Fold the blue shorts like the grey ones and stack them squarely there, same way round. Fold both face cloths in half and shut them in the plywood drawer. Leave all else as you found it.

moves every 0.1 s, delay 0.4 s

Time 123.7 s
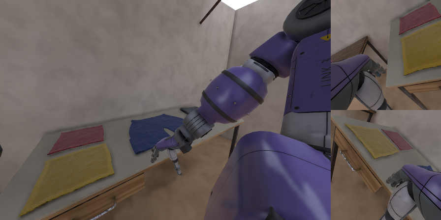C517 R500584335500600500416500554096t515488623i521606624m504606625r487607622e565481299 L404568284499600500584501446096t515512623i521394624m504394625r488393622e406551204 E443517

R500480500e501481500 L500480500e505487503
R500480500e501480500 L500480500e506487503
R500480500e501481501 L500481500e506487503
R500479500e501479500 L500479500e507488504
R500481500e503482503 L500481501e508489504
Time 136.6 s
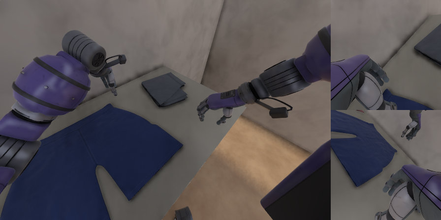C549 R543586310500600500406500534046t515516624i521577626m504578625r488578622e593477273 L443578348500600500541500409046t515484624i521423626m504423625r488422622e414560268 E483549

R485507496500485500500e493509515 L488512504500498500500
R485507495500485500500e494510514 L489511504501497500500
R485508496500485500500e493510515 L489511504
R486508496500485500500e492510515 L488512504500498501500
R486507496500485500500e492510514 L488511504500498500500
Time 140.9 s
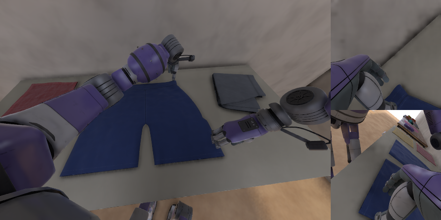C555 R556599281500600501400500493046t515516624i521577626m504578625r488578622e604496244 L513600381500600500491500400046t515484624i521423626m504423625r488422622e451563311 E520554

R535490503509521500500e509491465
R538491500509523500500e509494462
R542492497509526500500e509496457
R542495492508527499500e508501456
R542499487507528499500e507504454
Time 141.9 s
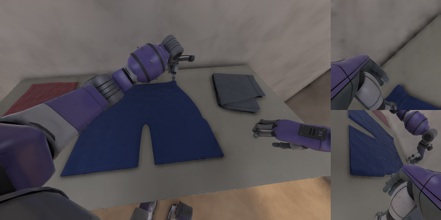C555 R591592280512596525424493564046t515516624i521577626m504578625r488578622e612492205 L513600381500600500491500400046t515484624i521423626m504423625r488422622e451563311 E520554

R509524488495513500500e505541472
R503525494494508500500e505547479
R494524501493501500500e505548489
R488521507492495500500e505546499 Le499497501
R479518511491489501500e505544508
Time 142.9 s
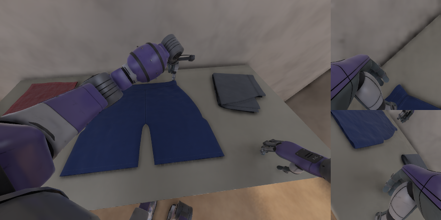C555 R599612270517598505453503588046t515516624i521577626m504578625r488578622e617528184 L513600381500600500491500400046t515484624i521423626m504423625r488422622e451562311 E520554

R461490511497471504500e500515536
R463487509498471504500e499510536
R467486506498472504500e499506534
R472486503499474503500e498502531
R476486501499475503500e498500529
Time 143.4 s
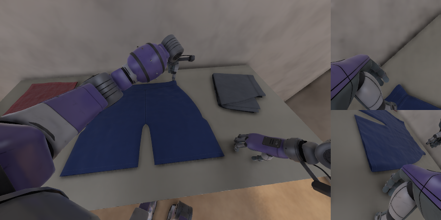C555 R578614277509600500420507560046t515516624i521577626m504578625r488578622e618543198 L513600381500600500491500400046t515484624i521423626m504423625r488422622e451562311 E520554

R482487501499479502500e498497524
R485489500500483502500e497497521
R488490500500486502500e498496516
R492494499500490501500e498498512
R496496500500494500500
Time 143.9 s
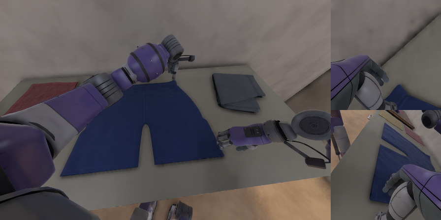C555 R562607280503600500401502514046t515516624i521577626m504578625r488578622e618546215 L513600381500600500491500400046t515484624i521423626m504423625r488422622e451562311 E520554

R498498500500497500500
hold
hold
R499503499 L500505502
R499507499 L501510504
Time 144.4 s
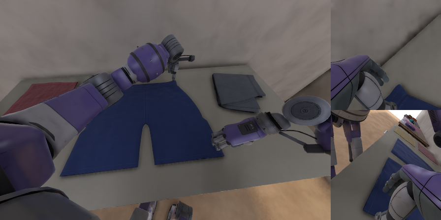C555 R556603280500600500400500491046t515516624i521577626m504578625r488578622e617544223 L513600381500600500491500400046t515484624i521423626m504423625r488422622e451562311 E520554

R498509499 L502513504
R499510500 L502513505
R498511500 L502514505
R498512499 L502515505
R498512499 L502516504
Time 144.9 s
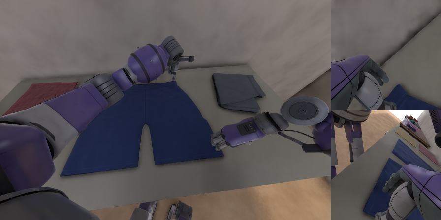C555 R556604280500600500400500491046t515516624i521577626m504578625r488578622e617545223 L513602382500600500491500400046t515484624i521423626m504423625r488422622e452563311 E520554

R499512500 L501515504
R500513500 L501515502
R500514500 L500514501
R500513500 L500513500
R500512500 L500511501
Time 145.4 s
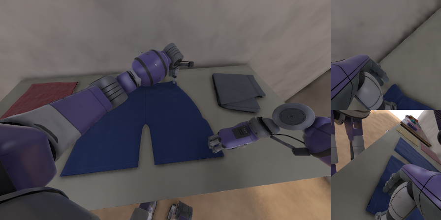C555 R555609279500600500400500491046t515516624i521577626m504578625r488578622e616547224 L514609384500600499491499400046t515484624i521423626m504423625r488422622e455564310 E520554

R500508500 L500507500
R500503500
hold
hold
Ri500501500
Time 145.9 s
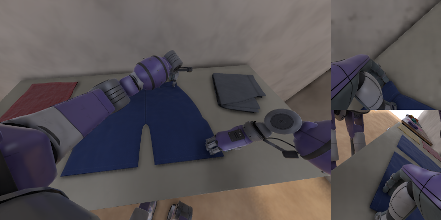C555 R555616279500600500400500491046t515516624i521577626m504578625r488578622e615550224 L515616385500600500491500400046t515484624i521423626m504423625r488422622e457566309 E520554

hold
R500502500 L500502501
R500503500 L500503501
L500503500
R501503500
Ri500502500
hold
R500503500t500503500i500498500m500498500r500497500 Lt500497500i500504500m500503500r500503500
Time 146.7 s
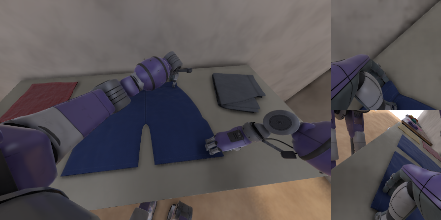C555 R555617280500600501400500491046t515516624i521577625m504577625r488578622e615551224 L515617385500600500491500400046t515484624i521423626m504423625r488422622e457567309 E520554

Rt500505500i500496500m500496500r500495500 Lt500495500i500506500m500505500r500505500
R499502500i500496500m500496500r500495500 L500502499i500506500m500505500r500505500
Rt500504500i500496500m500496500r500495500 L500502499i500506500m500505500r500505500
R500502500t500504500i500496500m500496500r500495500 L499502499t500495500i500506500m500505500r500505500
R500502500i500496500m500496500r500495500 L499502499i500506500m500505500r500505500
R499502500t500504500i500496500m500496500r500495500 L499502499t500495500i500507500m500505500r500505500
Rt500504500i500496500m500496500r500495500 L500502499t500495500i500507500m500505500r500505500
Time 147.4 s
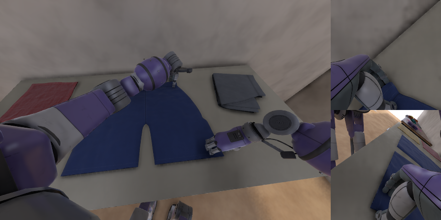C555 R554617279499600501400500491040t515520624i521575625m504575625r488574622e615551224 L515617385500600499491499400040t515482624i521428626m504427625r488426622e457567309 E520554

R500502500t500504500i500496500m500496500r500495500 L500502499t500494500i500507500m500505500r500505500
R500502500t500504500i500496500m500496500r500495500 L500502499t500494500i500507500m500505500r500505500
R499502500t500504500i500495500m500495500r500495500 L499502499t500493500i500507500m500505500r500505500
Rt500504500i500495500m500495500r500494500 L499503499t500492499i500508499m500506499r500505500
R500502500t500504500i500495500m500495500r500494500 L500503499t500492500i500508499m500506500r500505500
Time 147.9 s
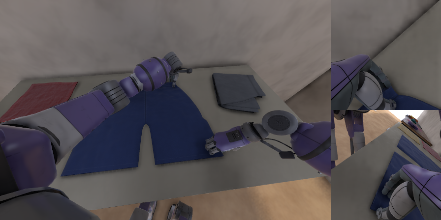C555 R553617279500600500400500491030t515525624i521570625m504571625r488566622e615551225 L515617384500600499491499400028t515479625i521438626m504435625r488434622e456567309 E520554

R500502500t499504500i500495500m500495500r500494500 L500503499t500496499i500507498m500505500r500505500
R500502500t499504500i500494500m500495500r500494500 L500503499m500505500r500506500
R500502500t500505500i500494500m500495500r500494500 Lm500506500r500506500
R500502500t500505500i500494500m500495500r500494500 L500503499m500505500r500506500
Rt500505500i500493500m500494500r500495499 Lm500506500r500506500
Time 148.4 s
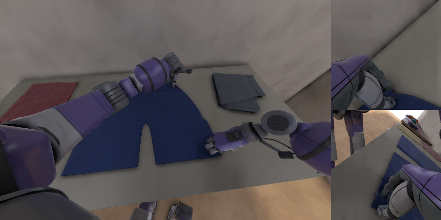C555 R553617279500600501400500491019t516531624i521565626m504565625r488557622e615551225 L514616383500600499491499400014t515474625i521448626m504443625r488442622e455568308 E520554

Rt500506500i500493500m500494500 L500502499t501489498i499503499m500502498
Rt500506499i500492499m500494499 Lt502473492i498512495m500506496
Rt500509499i500493499m500493499r500499500 Lt504460483i498520490m501509494
Rt500505499i500497499m500493499 Lt505459479i499524487m501510494
Rm500493499 Lt505460480m501510495
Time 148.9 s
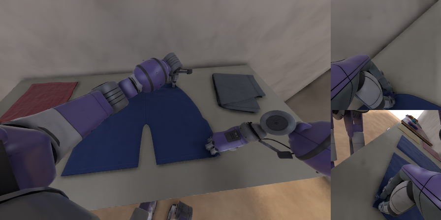C555 R552616279500600501400500491007t515536625i521558626m504558626r487549622e615551225 L514617383500600500491500400008t515473624i521451625m504450626r488451622e455568308 E520554

Rt502521493i499487495m501494497 Li498525487
Rt504537483i498479491m501490494 Lt504460480i497526486m501511495
R502504499499500500500t506548473i498473486m502487492 Lt504460479m503510495
Lt504459479
Lm502511494
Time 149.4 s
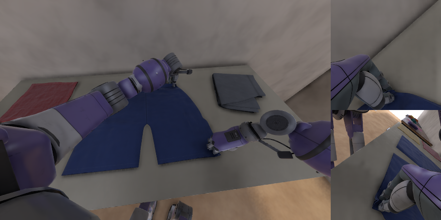C555 R552616279500600501400500491002t515536626i521552626m503552627r487547622e615551225 L514617382500600500491500400000t517467624i520450625m504453624r488453622e455568308 E520554

Lm502510494
Lt504459478
R500500499e501496501 L500500500
R498495499 L499497500
R495490499 L498494501500499499500t503459478
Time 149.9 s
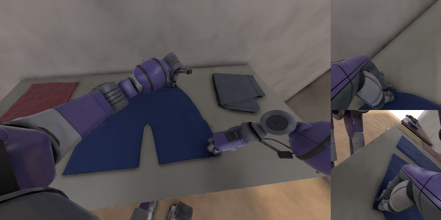C555 R552616279500600500400500491000t516537626i521551626m509553626r487547622e615551225 L514617382500600500491500400000t517466624i522450626m503455624r488453622e455568308 E520554

R494486499500500499500 L497491501501499498500
R494485499 L496489500501500498500
R493484499 L496489500
R493484499 L497489501500500498500
R493484499 L497490501
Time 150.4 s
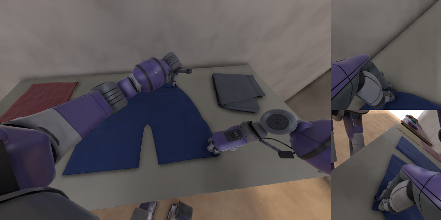C555 R551614279500600500400500491000t516537626i521551626m509554626r487547622e615550226 L514616382501600500492500400000t518466624i522450626m504455624r488453622e454568308 E520554

R494486499500500499500 L496491500500500498500e492495502
R494487499 L497491500e493495503
R495491500 L498493501
R498496500
hold
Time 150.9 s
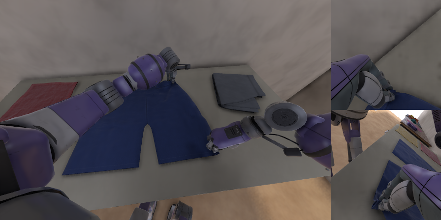C555 R548606279501600500400501491000t515537626i521551626m509554626r487547622e615548227 L512610382504600500492501400000t518466624i522450626m504455624r488453622e451567308 E520554

hold
hold
R494494499 L498498500500500499500
R488489499 L496496500
R485485499500500499500 L494494500500500498500
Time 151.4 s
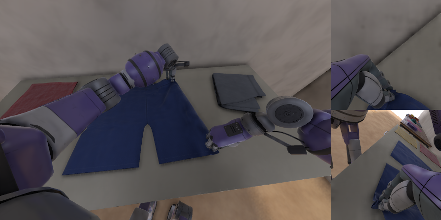C555 R546602279502600500400502491000t515537626i521551626m509554626r487547622e615546228 L511607382505600500492501400000t518466624i522450626m504455624r488453622e449566309 E520554

R485485499 L495494499500500498500
R485485498500500499500 L495495500501500498500
R484485498 L495495500501500498500
R483484499500500499500e496491515 L494494499500500498500
R482483499 L494494499500500498500
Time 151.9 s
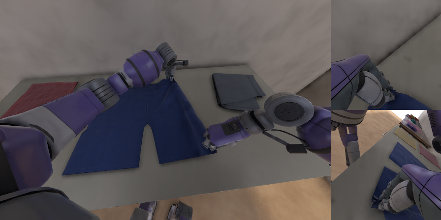C555 R542599278502600500400502491000t515537626i521551626m509554626r487547622e615546230 L510606382507600500492501400000t518466624i522450626m504455624r488453622e447566309 E520554

R482483498500500499500 L494494500500500498500
R482483498 L494493500500500498500
R482482498500500499500 L494492500500500498500
R482482499 L493493499500500498500
R481482499 L493493499500500497500
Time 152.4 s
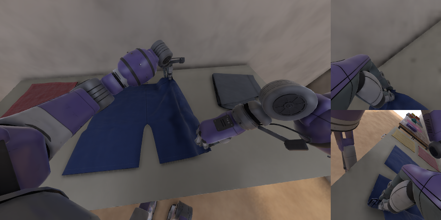C555 R534591278504600500401504491000t515537626i521551626m509554626r487547622e613542237 L507603382510599501492502400000t518465624i522450626m504455624r488453622e443566309 E520554

R481482499500500499500 L494493500
R482483498 L494494500500500498500
R483484498500500499500 L494494499500500498500
R483484498 L494494499500500498500
R483484499 L494494500500500498500
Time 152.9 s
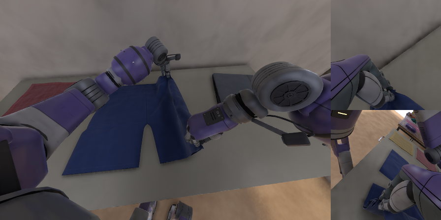C555 R524581277505600500401505491000t515537626i521551626m509554626r487547622e609539246 L504599382514599501492502400000t518465624i522450626m504455624r488453622e438565308 E520554

R484484499500500499500 L495494500500500498500
R485485499 L495495500501500498500
R485486498 L495495500501500498500
R487487499 L495495500
R492492499
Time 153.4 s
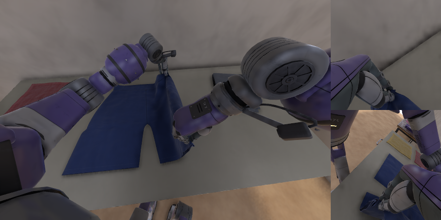C555 R515573276507600500401507491000t515537626i521551626m509554626r487547622e603535255 L501596382518598501492503400000t518465624i522450626m504455624r488453622e435565308 E520554

hold
R500500499
hold
hold
hold
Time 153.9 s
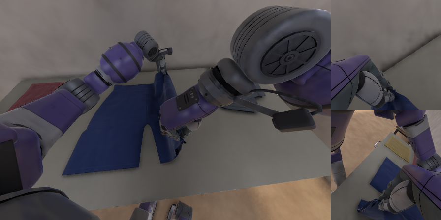C555 R508566276508600500401508491000t515537626i521551626m509554626r487547622e598530262 L499594382520598502492504400000t518465624i522450626m504455624r488453622e432565307 E520554

R500500500
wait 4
B499501500
B498505500
B495511500
R499500500500500499500 B492517500
B489523500
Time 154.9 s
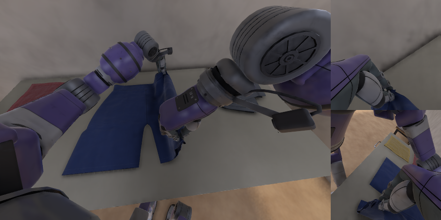C555 R508566276508600500401508491000t515537626i521551626m509554626r487547622e598530262 L499594382520598502492504400000t518465624i522450626m504455624r488453622e432565307 E520554

B487528501
R499499500 B485532501
B483534500
B482536500
B482538500
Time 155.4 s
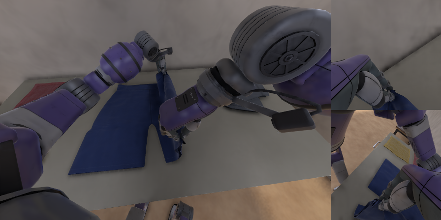C555 R508566276509600500401509491000t515537626i521551626m509554626r487547622e598530262 L499594382520598502492504400000t518465624i522450626m504455624r488453622e432565307 E520554

B483538501
B483536500
B484534500
B485531500
B487527500
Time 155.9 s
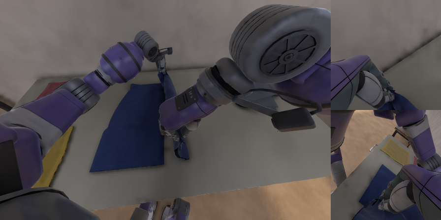C555 R508566276509600501401509491000t515537626i521551626m509554626r487547622e598530262 L499594382520598502492504400000t518465624i522450626m504455624r488453622e432565307 E520554

B489522500
B492517500
B494512501
hold
hold
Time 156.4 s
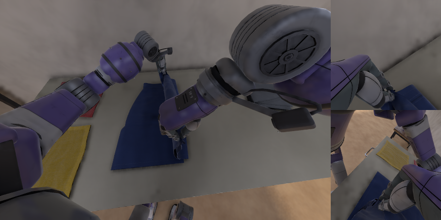C555 R508566276509600500401509491000t515537626i521551626m509554626r487547622e598530262 L499594382520598502492504400000t518465624i522450626m504455624r488453622e433565307 E520554

hold
hold
hold
hold
hold
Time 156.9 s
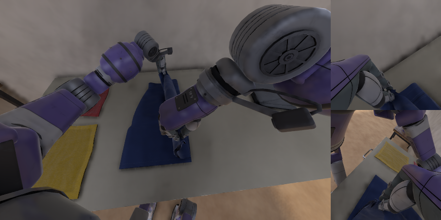C555 R508566276509600500401509491000t515537626i521551626m509554626r487547622e598530262 L499594382520598502492504400000t518465624i522450626m504455624r488453622e433565307 E520554

hold
hold
hold
hold
hold
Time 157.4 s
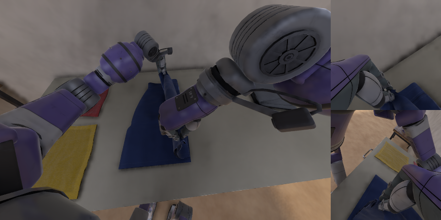C555 R508566276509600500401509491000t515537626i521551626m509554626r487547622e598530262 L499594382520598502492504400000t518465624i522450626m504455624r488453622e432565307 E520554

hold
hold
hold
hold
hold
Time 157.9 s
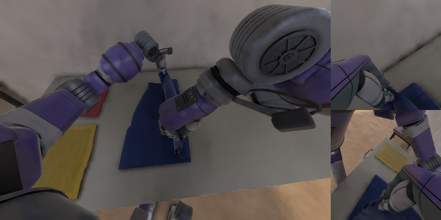C555 R508566276509600500401509491000t515537626i521551626m509554626r487547622e598530262 L499594382520598502492504400000t518465624i522450626m504455624r488453622e432565307 E520554

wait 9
R495505499500500499500 L497501500500499498500
R489510498500500497500 L494502499500499496500
R486512498501500496500 L492503499500499494500
R486512498501500496500 L491503499500499494500
R486512498501500496500 L492503499500499494500
R486513497500500496500 L492504499500498494500
R486513498500500496500 L492504499500498494500
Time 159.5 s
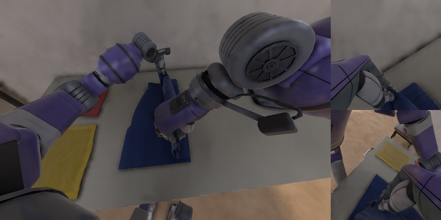C555 R506569275511599500401511491000t515537626i521551626m509554626r487547622e596530264 L498594381524597502493504400000t518465624i522449626m504455624r488453622e431565306 E520554

R485514498501500496500 L492504499500499494500
R485515498501500496500 L492505499500499494500
R484515497501500495500 L491505499500498493500
R484515497500500495500 L492506499500498493500
R483515497501500495500 L491506499500498493500
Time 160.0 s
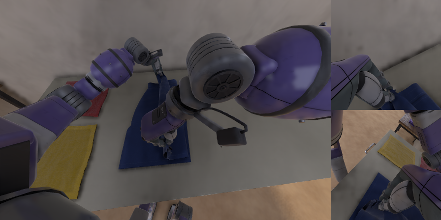C555 R499575274519598501402519491000t515537626i521551626m509554626r487547622e587531271 L494596381534594503497504400000t518465624i522449626m504455624r488453622e425568302 E520554

R484516498501500496500 L491506499500499494500
R483517497501500496500 L491505498500499494500
R483517498500500496500 L492505498500498494500
R483517497500500495500e474501509 L491506499500498493500
R483516498501500495500e474501508 L492507499500498494500
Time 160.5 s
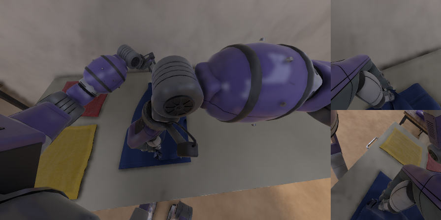C555 R491583273527596502404527492000t515537626i521551626m509554626r487547622e576532277 L490599380545589504500504400000t518465624i522449626m504455624r488453622e420570298 E520554

R483517498501500496500e475512505 L491507499500499495500
R484516497500500496500e477522502 L492505499499499495500
R484516497500500496500e477526500 L492507499499498494500
R484516498501500496500e477527499 L493508499499498494500
R484516498501500497500e478526497 L493508498500499495500
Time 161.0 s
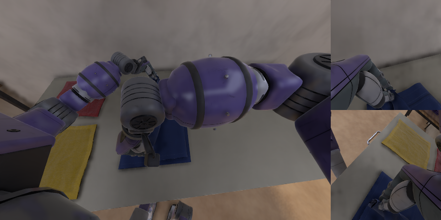C555 R482592272535594503407535492000t515537626i521551626m509554626r487547622e563534282 L486601380554584505503504400000t518465624i522449626m504455624r488453622e415572294 E520554

R485515498501500497500e479525496 L493507498500499496500
R486515498501500497500e479524494 L493506499500499496500
R487514498501499497500e480523493 L494507499499499495500
R486514498500499497500e480523492 L494506499499499495500
R487514498500500497500i497474486e480522491 L494506499500498496500
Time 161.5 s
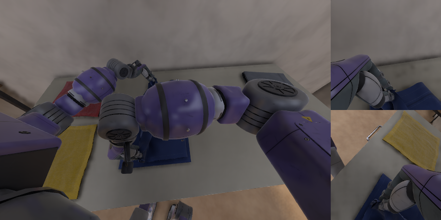C555 R474600271541591503409541492000t515537626i521551626m509554626r487547622e551546282 L483605379562578505506503400000t517465624i522449626m504455624r488453622e412573290 E520554

R487513498500500497500e481521490 L494506499500498496500
R487513498501500497500e481520489 L495506499500499496500
R488512499501500497500e482518489 L495507499499499497500
R493508499e489511492
L499501500500500499500
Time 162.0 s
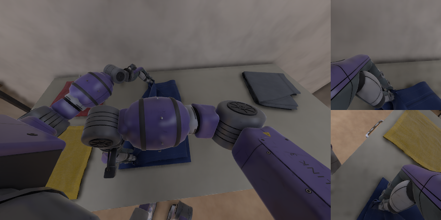C555 R468608270547588504412547492000t515537626i521551626m509554626r487547622e540558279 L480608379567574507508501400000t517465624i522449626m504455624r488453622e409574287 E520554

hold
hold
hold
hold
hold
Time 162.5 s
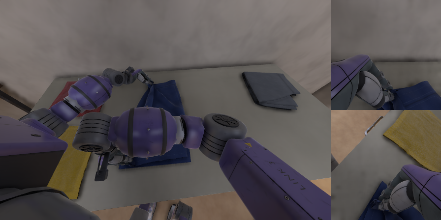C555 R464612270550587505414550492000t515537626i522551626m509554626r487547622e534566275 L478610378570571506509500400000t517465624i522449626m504455624r488453622e409575286 E520554

R499500500t506546474
Rt504535483i498484492m496491494r499506501e498507496 Lt502470486i497517492m500502497r499494501
R498499500t501506496i500507500m496507499r499515501 L499500500t499495497i499495499m499484501r499483501
R499499499500500501500t501483499i501524501m497518500r499524501e499510494 Lt498515500i500477500m500474501r500474500
R499499500t501476499i502521499m498516499r500524500 L498500500t498521501i499477500m501472501r500476499
R499500500t500475500i500519498m498517499r501514499 Lt499523501i499477498m501481500r501486499
R498500500500500501500t500489500i500508499m499509500r501508499 L499500500t499510500i499491499m500492500r501494499
Rt500498500i500503500 L499500500t500502500i500498500
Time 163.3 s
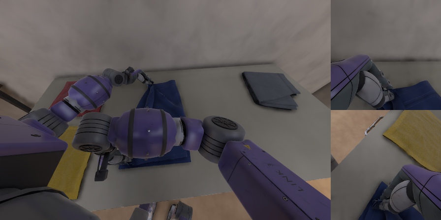C555 R463612270549587505414550492001t514539625i519554626m506556626r487553622e533567274 L478610378570571506509500400000t517464623i522447626m504450624r487446623e408575286 E520554

R499500500 Lt500498500r500499500
R499500500500500501500i500499500 L498500499
R498500500
R498500500499500502500 L498500500
R493499499499500505500 L494499500500500501500
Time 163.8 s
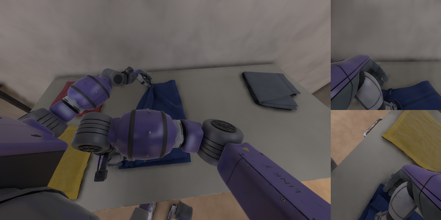C555 R463612270548588505413548492048t515515624i521578625m504578625r487577622e533569273 L477610378570571507509500400049t515486624i521421625m504422625r488423622e408574286 E520554

R489498499499500508500 L488499499500500503500
R487498498499500511500 L485497498500500504500
R488498499499500513500 L485496498499500504500
R491497500499500513500 L486494499499500504500
R494495500499500513500e516505498 L486493499499500505500
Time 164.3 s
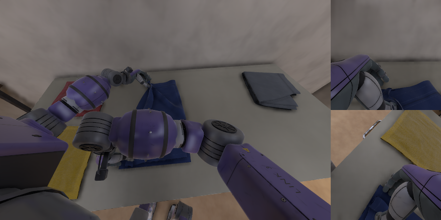C555 R461612270544590504411545492047t515516624i521577625m504578626r487578622e533570272 L476610378570571507509500400047t515484624i521423626m504422625r488422622e407574285 E520554

R498492499499500512500e518502500 L488490498499500508500
R501489500499500511500 L490486497499500511500
R504485500499500509500 L492483495499500513500
R504482500499500507500e515494504 L494481494499500513500
R504480500499500506500e515486509 L495479494499500511500
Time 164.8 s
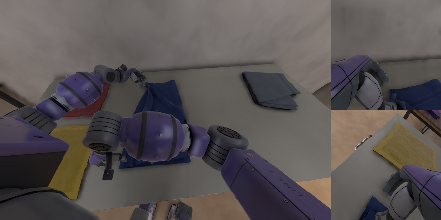C555 R455610269525597502403525491047t515516624i521577625m504578626r487578622e538573270 L468608377564576506509500400047t515484624i521423626m504422625r488422622e402570284 E520554

R505480501499500506500e516481512 L496480495499500510500
R505482501499500505500e515481511 L497482495499501508500
R506483501499500504500e515479511 L498482495499501507500
R505483500499500504500e514478510 L498482495499500507500
R505486500499500504500e513480508 L499486496499500506500
